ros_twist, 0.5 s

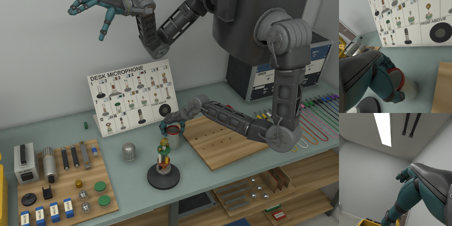R 583 -62 629, 76 30 -57, 61 -7 79, 96, tips 15 -12 123, 21 106 124, 4 106 125, -13 107 122. L 280 -39 87, 0 0 -100, -77 64 0, 52, tips 15 -13 124, 21 -81 125, 4 -81 125, -12 -75 122. Base. Camera 734 885 1009, -33 -71 -62, -91 41 2

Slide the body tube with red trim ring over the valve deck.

right_twist: {linear: {x: 0.000, y: 0.000, z: 0.000}, angular: {x: 0.00, y: 0.00, z: 0.00}}
right_gripper: {position: 0.096}
right_thumb: {thumb_x: 0.000, thumb_y: 0.000, thumb_z: 0.000}
right_index: {index_x: 0.000, index_y: 0.000, index_z: 0.000}
right_middle: {middle_x: 0.000, middle_y: 0.000, middle_z: 0.000}
right_ring: {ring_x: 0.000, ring_y: 0.000, ring_z: 0.000}
left_twist: {linear: {x: 0.013, y: 0.019, z: 0.142}, angular: {x: 0.00, y: 0.00, z: -0.02}}
left_gripper: {position: 0.038}
left_thumb: {thumb_x: 0.000, thumb_y: 0.000, thumb_z: 0.000}
left_index: {index_x: 0.000, index_y: 0.000, index_z: 0.000}
left_middle: {middle_x: 0.000, middle_y: 0.000, middle_z: 0.000}
left_ring: {ring_x: 0.000, ring_y: 0.000, ring_z: 0.000}
cmd_vel: {linear: {x: 0.000, y: 0.000}, angular: {z: 0.000}}
